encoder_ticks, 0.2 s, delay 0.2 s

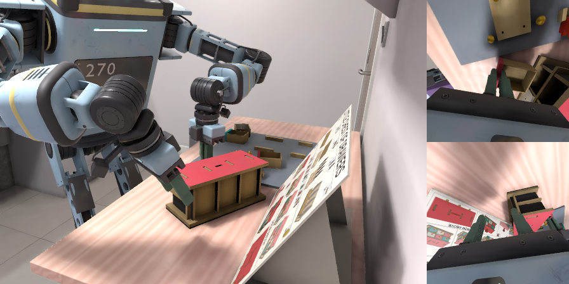R joints 88 36 -66 75 -88 74 130, 601 -175 126, 7 49 -87, -99 14 0, 57. L joints 93 30 -93 110 70 -84 -17, 409 95 49, 0 1 -100, 99 -15 0, 8. Torso joints 446. Base. Camera 1037 -539 426, -65 68 -33, 72 70 3
3050,2461,1299,2905,1041,2890,3527,57,3102,2386,990,3299,2841,1087,1856,8,446,0,0,2048

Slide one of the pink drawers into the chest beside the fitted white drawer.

3050,2460,1299,2904,1042,2890,3527,57,3099,2385,992,3283,2839,1096,1843,6,445,0,0,2048
